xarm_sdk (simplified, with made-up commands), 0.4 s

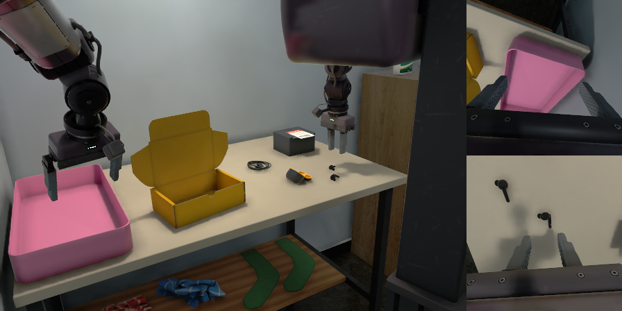R 399 -499 76, 0 -4 -100, 98 -19 1, 40. L 425 350 222, 42 0 -91, 0 100 0, 110. Base. Camera -265 586 500, 70 -63 -33, -68 -73 -5
right.set_servo_cartesian([399.1, -499.2, 76.5, 179.7, 2.5, 79.0])
right.set_gripper_position(308)
left.set_servo_cartesian([425.0, 349.7, 221.5, -179.9, 24.8, -179.9])
left.set_gripper_position(850)
base.move(0.0, 0.0, 0.0)

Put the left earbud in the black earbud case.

right.set_servo_cartesian([400.5, -496.9, 73.4, 179.9, 2.6, 79.1])
left.set_servo_cartesian([425.0, 350.0, 221.4, -179.9, 24.8, -179.9])
